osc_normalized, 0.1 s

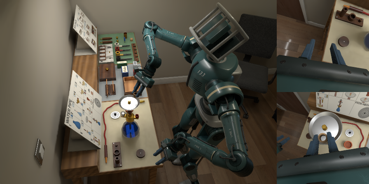R 458 10 348, 53 32 -79, 51 -86 -1, 23. L 382 313 134, 64 3 -77, 5 -100 0, 44. Base. Camera 563 926 1291, -9 -70 -71, -99 13 0

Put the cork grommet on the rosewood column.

[0.020, 0.006, -0.004, 0.000, 0.000, 0.000, 1.00, 0.000, 0.000, 0.000, 0.000, 0.000, 0.000, 0.20, 0.000, 0.000, 0.000]
